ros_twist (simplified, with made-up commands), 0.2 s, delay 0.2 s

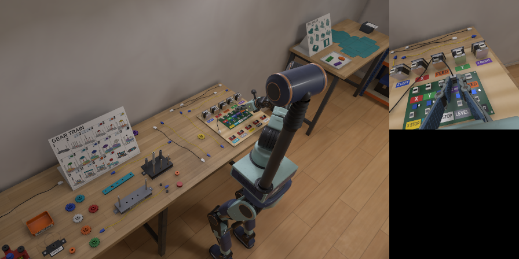R 481 -351 63, 70 1 -71, 1 -100 0, 16. Base. Camera -397 1000 1384, 48 -52 -71, -66 -75 9

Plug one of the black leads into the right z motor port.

twist: {linear: {x: 0.000, y: -0.004, z: -0.020}, angular: {x: 0.00, y: 0.00, z: 0.00}}
gripper: {position: 0.000}
cmd_vel: {linear: {x: 0.000, y: 0.000}, angular: {z: 0.00}}
